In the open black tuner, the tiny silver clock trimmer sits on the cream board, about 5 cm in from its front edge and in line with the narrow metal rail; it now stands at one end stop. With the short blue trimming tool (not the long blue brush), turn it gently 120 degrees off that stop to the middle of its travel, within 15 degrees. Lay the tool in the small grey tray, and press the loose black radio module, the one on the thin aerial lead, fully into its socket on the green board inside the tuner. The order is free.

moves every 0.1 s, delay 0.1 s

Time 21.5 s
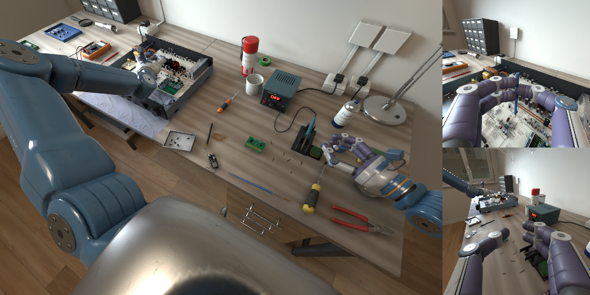C559 R571604317445517582583500556021t500480645i512518647m488518647e599519234 L421614436489514598599499511000t500509629i512493631m488493630e394552321

L492499496500499501500
hold
hold
hold
L495500496
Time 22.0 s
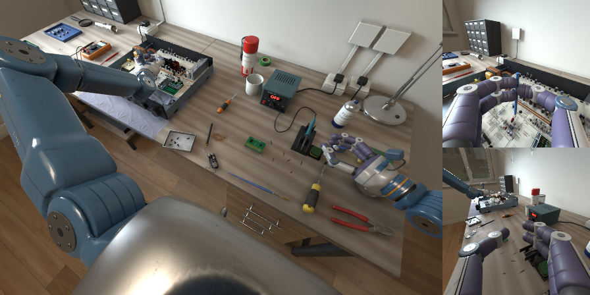C559 R571604317445517582583500556021t500480645i512518647m488518647e599519234 L420615436488514598599500512000t500509629i512493631m488493630e396552322

L496504497
L497507497500501500500
L498509497500502500500
L497508497499502500500
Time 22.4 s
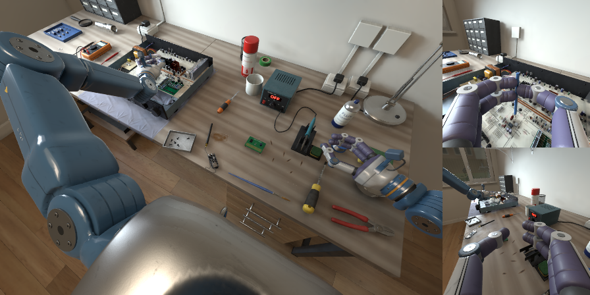C559 R571604317445517582583500556021t500480645i512518647m488518647e599519234 L420618436489513599599500511000t500509629i512493631m488493630e398552324

L497506497
hold
L496499497500500501500
hold
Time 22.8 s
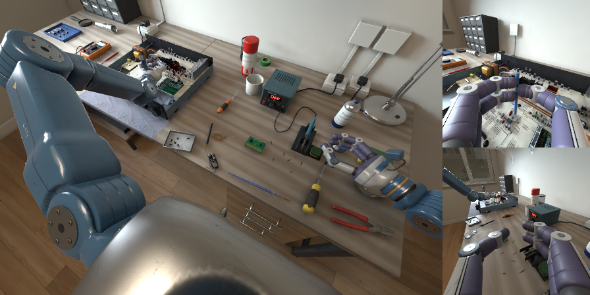C559 R571604317445517582583500556021t500480645i512518647m488518647e599519234 L421621436491514599600500509000t500509629i512493631m488493630e401552326

L496497496500500500500
hold
hold
hold
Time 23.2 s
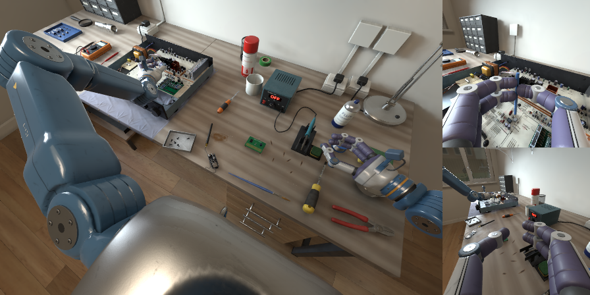C559 R571604317445517582583500556021t500480645i512518647m488518647e599519234 L421622436491514599600500509000t500509629i512493631m488493630e401552326

hold
L495497498
hold
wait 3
L496499497
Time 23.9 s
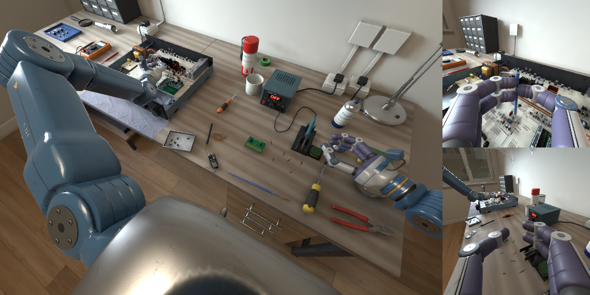C559 R571604317445517582583500556021t500480645i512518647m488518647e599519234 L420622436491514599600500509000t500509629i512493631m488493630e401552327

L496500497
L496500497
hold
hold
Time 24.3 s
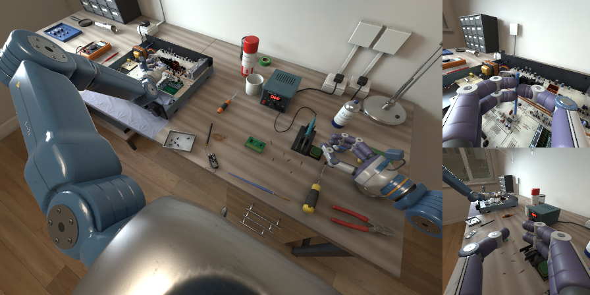C559 R571604317445517582583500556021t500480645i512518647m488518647e599519234 L420623436491514599600500509000t500509629i512493631m488493630e402552327

L496497497
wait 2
L496497496500501501500
L496497496500503501500
L496497496500503500500
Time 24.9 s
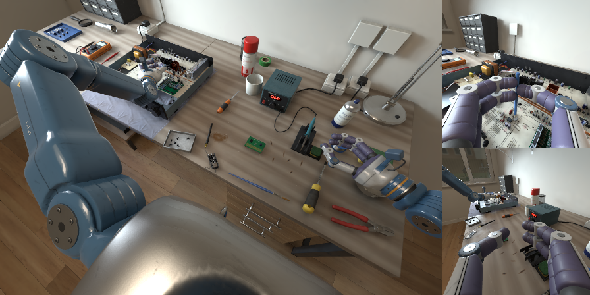C559 R571604317445517582583500556021t500480645i512518647m488518647e599519234 L420623436492514599600501508000t500509629i512493631m488493630e402552327

L496497496500503500500
L496497496500503500500
L496497496500503500500
hold
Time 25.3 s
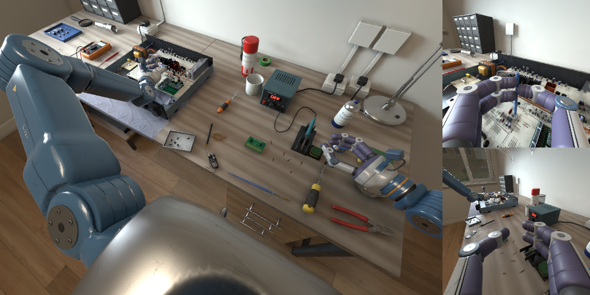C559 R571604317445517582583500556021t500480645i512518647m488518647e599519234 L421623436497513599600500503000t500509629i512493631m488493630e399554325

hold
hold
Lt500486490i500513492m500512493
L496497497499501500500t500479483i500518487m500518488
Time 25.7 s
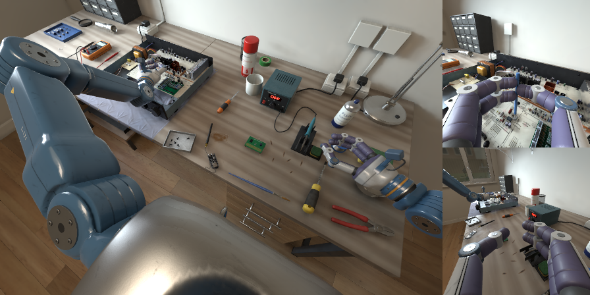C559 R571604317445517582583500556021t500480645i512518647m488518647e599519234 L421623436498513599600500502000t500509629i512493631m488493630e398554325

L496497497499505500500t500477481i500520485m500519486
L495496497499510500500t500477480m500520486
L495496496499513500500i500521484m500520485
L494496496499514500500
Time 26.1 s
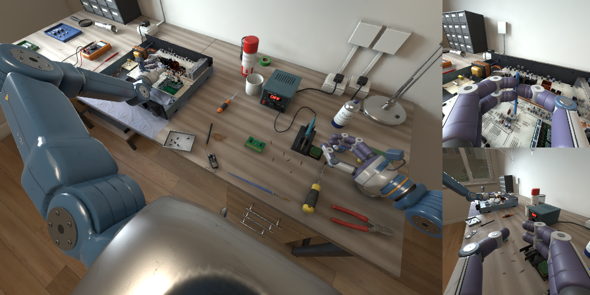C559 R571604317445517582583500556021t500480645i512518647m488518647e599519234 L421623436508515599600500492000t500509630i512493631m488493631e395556323

L495496496499514501500
L495495496499513501500
L495495496499514500500
L495496495500513500500
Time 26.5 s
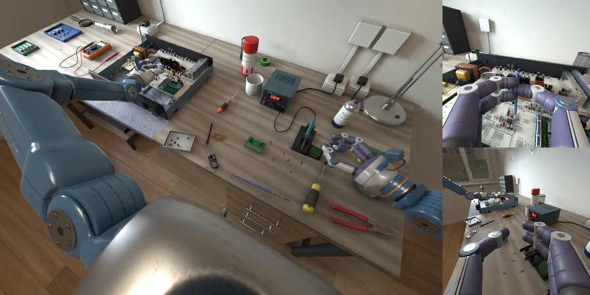C559 R571604317445517582583500556021t500480645i512518647m488518647e599519234 L422623437530516594595500469000t500509630i512493631m488493631e389561318

L496496495500508501500
L496496495
hold
hold
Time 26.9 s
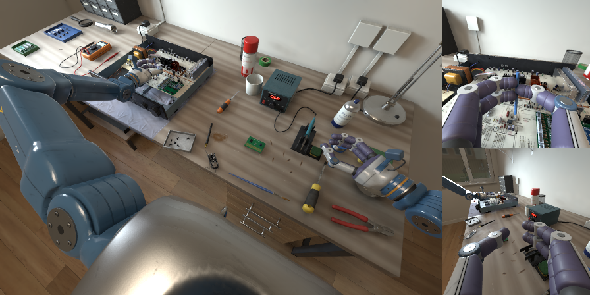C559 R571604317445517582583500556021t500480645i512518647m488518647e599519234 L422623437537516591593500462000t500509630i512493631m488493631e390561319

L496495495500505500500
L496495496500511500500
L497496496500515501500
L499496496500515501500
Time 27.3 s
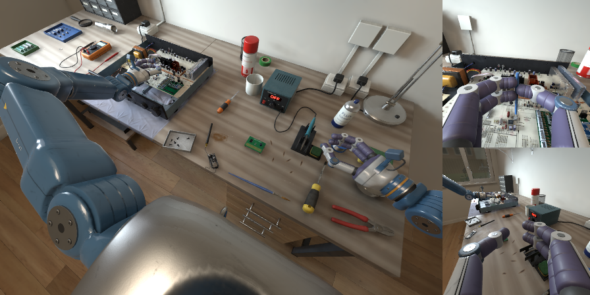C559 R571604317445517582583500556021t500480645i512518647m488518647e599519234 L422623437546516587588500453000t500509630i512493631m488494631e391561320

L499496496500515501500
L500496496500515501500
L500497497500514501500
L501497496500514501500
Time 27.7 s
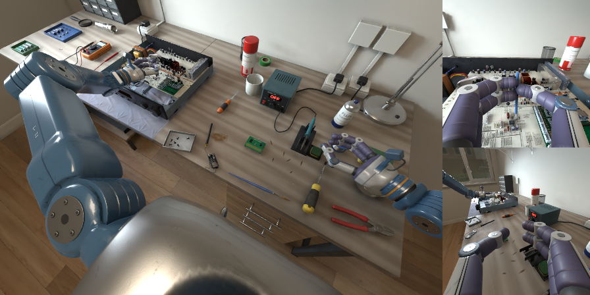C559 R571604317445517582583500556021t500480645i512518647m488518647e599519234 L422623436563517575577499436000t500509630i512493631m488494631e399562327

L502497495500510501500
hold
hold
hold
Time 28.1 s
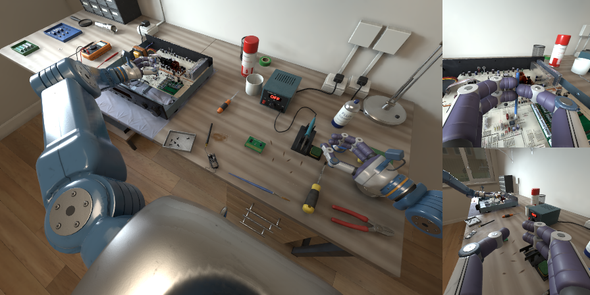C559 R571604317445517582583500556021t500480645i512518647m488518647e599519234 L423623436571518568569499428000t500509630i512494631m488494631e405567331

hold
hold
L500497496
L499497497500498500500t500478481i500519486m500518487
L499496497500495500500t500480483i500517487m500516488
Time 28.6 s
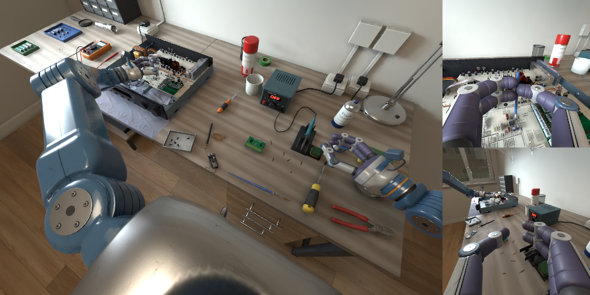C559 R571604317445517582583500556021t500480645i512518647m488518647e599519234 L423623436571518568569500428000t500509630i512494631m488494631e405567331

L499495497500494501500t500481484i500516488m500515489
L499493496t500482486i500516489m500514491
L499489496501499500500t500483486i500515489
L499485496t500483487i500515490
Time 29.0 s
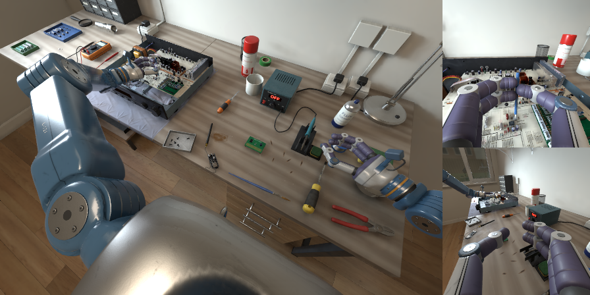C559 R571604317445517582583500556021t500480645i512518647m488518647e600519234 L423623436567518572573500432000t500509630i512494631m488494631e402564329

L499486496m500513491
Lt500484487i500514490
hold
hold
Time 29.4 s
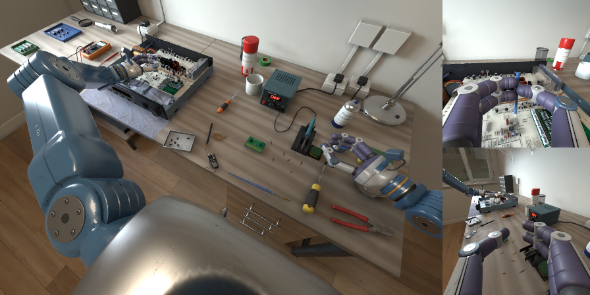C559 R571604317445517582583500556021t500480645i512518647m488518647e600519234 L423619436568517572573500431000t500509630i512494631m488494631e400562328

hold
hold
L497487493501497499500
L500477490503495497500
L518471485506494495500
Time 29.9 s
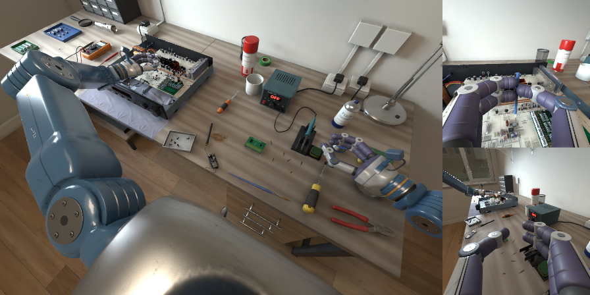C559 R571604317445517582583500556021t500480645i512518647m488518647e599519233 L423617436566516573574500433000t500509630i512494631m488494631e398561326

L539470480508495493500
L552474477508497494500
L555480474506498496500
L554484471
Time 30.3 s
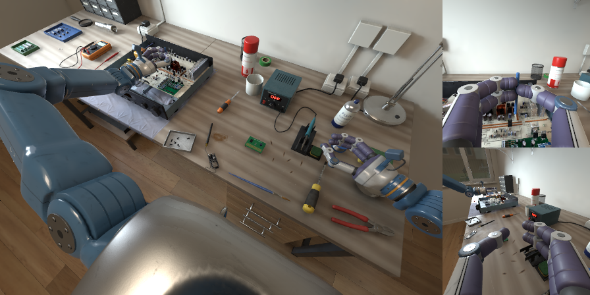C559 R571604317445517582583500556021t500480645i512518647m488518647e600519234 L442607430562502578578501438000t500509630i512494631m488494631e388560317

L552486468500501499500
L550486465499502500500
R499500499 L548486465498503501500
R494502508501497500500 L548485463497504501500
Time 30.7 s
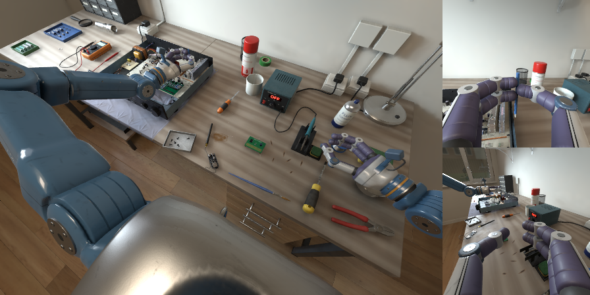C559 R571604317445517582583500556021t500480645i512518647m488518647e600519234 L467603419564500577577499436000t500509630i512494631m488494631e388558316

R487505517502493501500 L547486462496504501500
R481507523502491502500 L545488463496503502500
R478508525502491503500 L547490461495502502500
R478507525503491503500 L548495459495501503500
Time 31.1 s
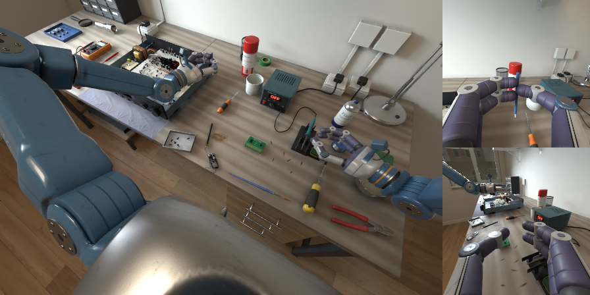C559 R565607325437514576577501564021t500480645i512518647m488518647e592521247 L491598404568506573573497432000t500509630i512494631m488494631e395546319

R480507524503491503500 L548501458495499503500
R479507525503490503500 L550505456498498503500
R479507526503491503500 L548509454502498502500
R479507526503491503500 L546509452505501500500
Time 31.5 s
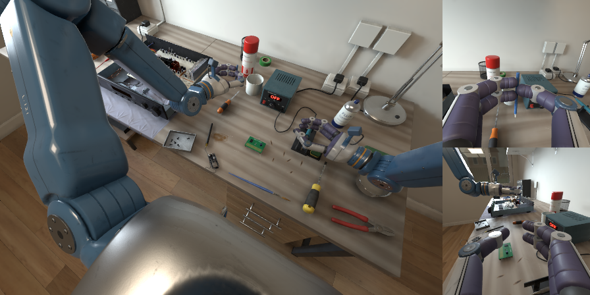C559 R556610336426509567567501574021t500480645i512518647m488518647e580529263 L512600386566513574575496434000t500509630i512494631m488494631e429522326

R479507525503491503500 L541508451507504497500
R477507524503491503500 L533505455507506496500
R477507524502491502500 L525504462506506496500
R480505522502492502500 L517502472505505497500
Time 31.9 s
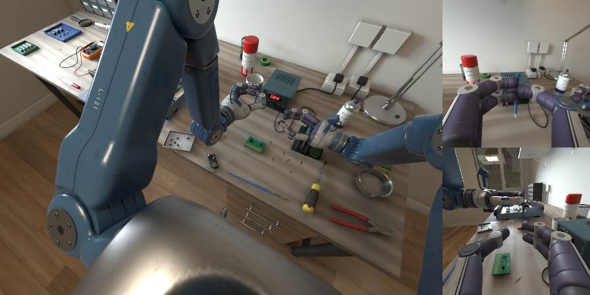C559 R546613348417503556556501583021t500480645i512518647m488518647e572540273 L527604367570505571572499430000t500509630i512494631m488494631e477519318

R483504519502493502500 L511502479503505498500
R490502510 L506500488
hold
hold
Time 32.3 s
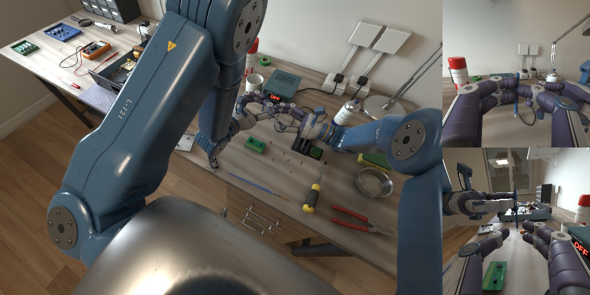C559 R541615354412500548548500588021t500480645i512518647m488518647e569550277 L531604360573501568568500427000t500509630i512494631m488494631e491523311

hold
hold
hold
hold
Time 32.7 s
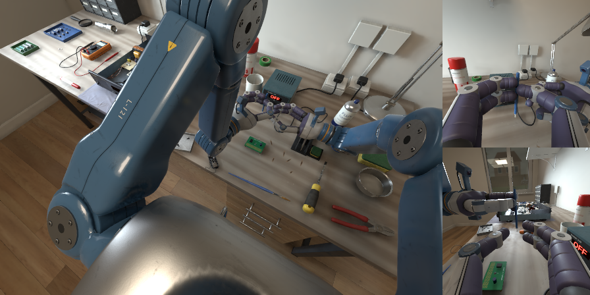C559 R541615354413500549549500587021t500480645i512518647m488518647e569549278 L531604360573501568568500427000t500509630i512494631m488494631e492523311

R498498498
R497498498
R496498499
hold
hold
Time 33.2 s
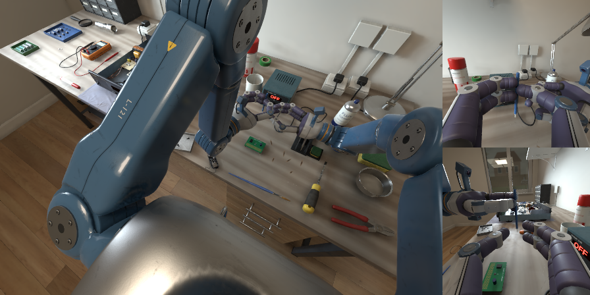C559 R540615355413500549549500587021t500480645i512518647m488518647e568549278 L531604360573501568568500427000t500509630i512494631m488494631e491523311

hold
R494498500t500501500i500499500m500499500
R489498503
R484498506t500506498i500495498m500495498
R482498507t500504500i500497500m500497500
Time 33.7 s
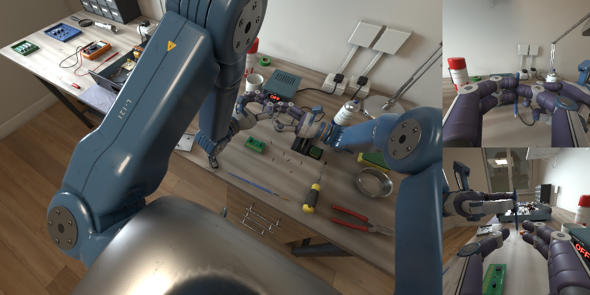C559 R538615356413500549549500587020t500481645i512518647m488518647e567549278 L531604360573501568568500427000t500509630i512494631m488494631e491523311

R483498506t500507498i500494498m500494498
R487498504t500500501i500500501m500500501
R492498501
hold
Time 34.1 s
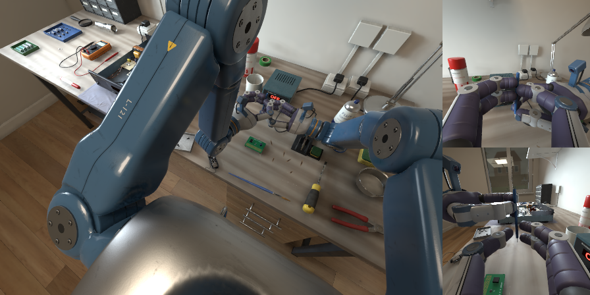C559 R533615359413500549549500587010t500487644i512513646m488513646e562550280 L531604360573501568568500427000t500509630i512494631m488494631e492523311

hold
hold
hold
R499499499
Rt500505500i500494500m500494500
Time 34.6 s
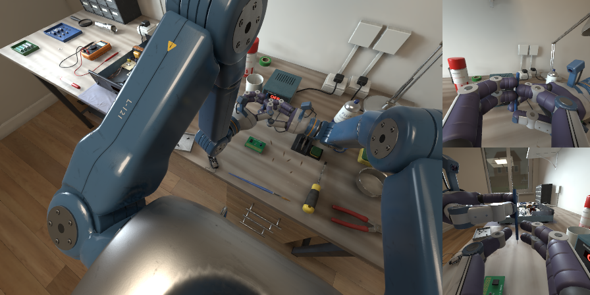C559 R532615359413500549549500587013t500485645i512515647m488515647e562550280 L531604360573501568568500427000t500509630i512494631m488494631e491523311

hold
Rt500505500i500494500m500494500
Rt500505500i500494500m500494500
Rt500501500i500497500m500497500
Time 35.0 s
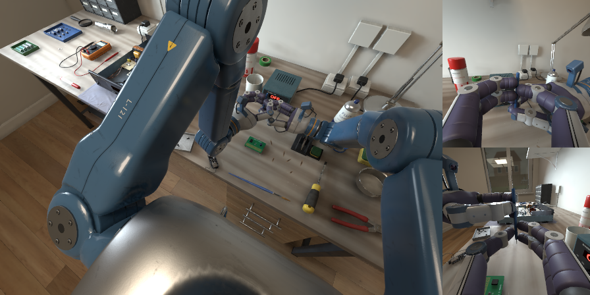C559 R532615360413500549549500587003t500489646i512509647m488509647e562550280 L531604360573501568568500427000t500509630i512494631m488494631e491523311

Rt500503498i500497498m500497498
R498498498t500507497i500495497m500495497
Rt500509496i500494497m500494497
hold
Rt500509496i500493497m500493497
hold
Rt500506497i500495498m500495498
Rt500502499i500498499m500498499
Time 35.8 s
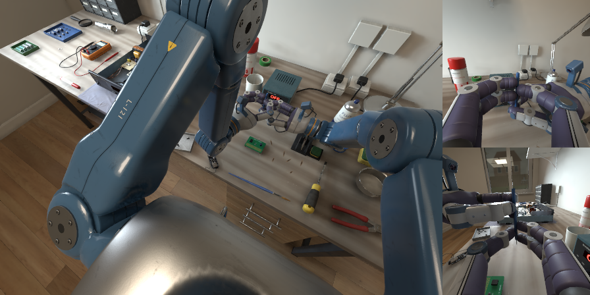C559 R532615360413500549549500587001t500490645i512508647m488508647e562550280 L531604360573501568568500427000t500509630i512494631m488494631e492523311

Rt500499500i500501500m500501500
Rt500497500i500503500m500503500
Rt500495500i500505500m500505500
Rt500494500i500506500m500506500
Rt500497500
Ri500502500m500502500
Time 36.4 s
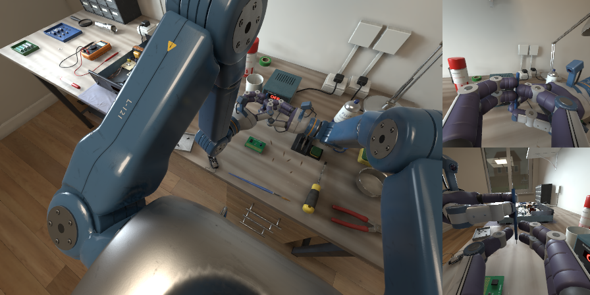C559 R532615360413500549549500587010t500485645i512512647m488512647e562550280 L531604360573501568568500427000t500509630i512494631m488494631e491523311

hold
R500498497
R501498496
hold
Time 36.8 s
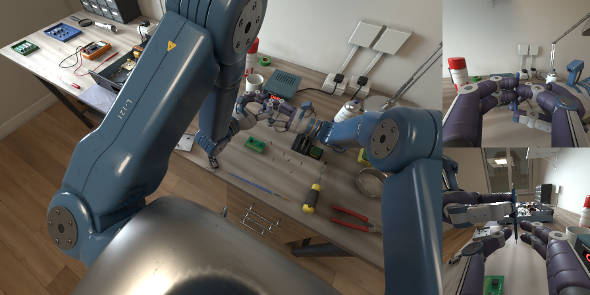C559 R533615359413500549549500587014t500484645i512514647m488515647e562550280 L531604360573501568568500427000t500509630i512494631m488494631e492523311

hold
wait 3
Rt500505500i500495500m500495500
hold
Rt500505500i500495500m500495500
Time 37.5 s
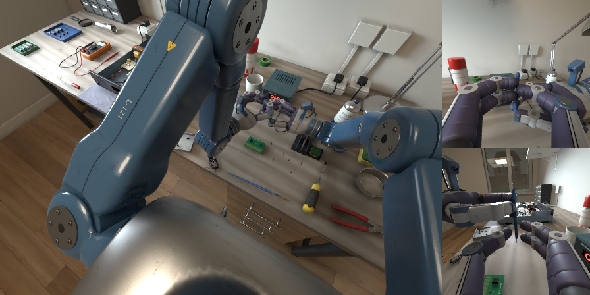C559 R533615359413500549549500587009t500486645i512512647m488512647e563550280 L531604360573501568568500427000t500509630i512494631m488494631e491523311

Rt500505500i500494500m500494500
Rt500505500i500494500m500494500
Rt500501499i500498499m500498499
Rt500504498i500497498m500497498
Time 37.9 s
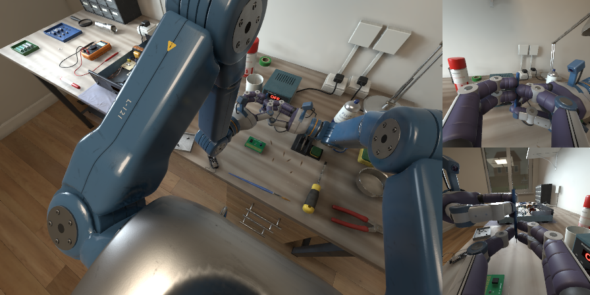C559 R533615359413500549549500587002t500490646i512508648m488508648e563550280 L531604360573501568568500427000t500509630i512494631m488494631e491523311

Rt500508496i500494497m500495497
Rt500509496i500493497m500494497
Rt500509496m500493497
Ri500493497
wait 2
Lt500487491i500511493m500510493
Lt500491493i500508495m500507495
Lt500493495i500506496m500506496
Lt500494496i500505497m500505497
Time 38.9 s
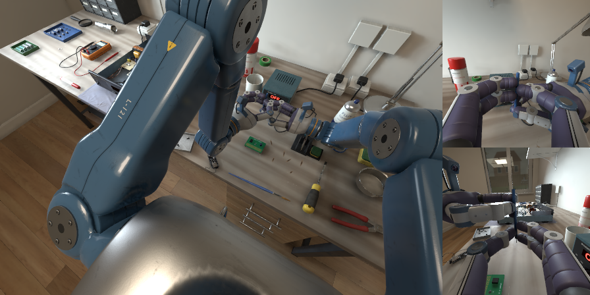C559 R533615359413500549549500587000t500491645i512508647m488508647e563550280 L531604360573501568568500427000t500509630i512494631m488494631e491523311

Lt500495497m500504498
Lt500496497i500504498m500503498
Li500503498
Lt500497498m500502498
Lt500498499i500502499m500502499
Lt500499500i500501500m500501500
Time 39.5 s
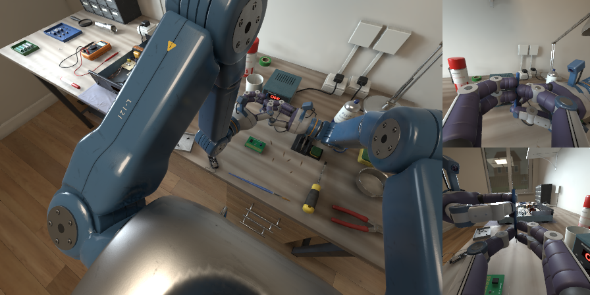C559 R533615359413500549549500587000t500491645i512508647m488508647e563550280 L531604360573501568568500427000t500509630i512494631m488493631e491523311

Lt500501500i500499500m500499500
Lt500503500i500497500m500497500
Lt500506500i500494500m500494500
Lt500507500i500491500m500491500
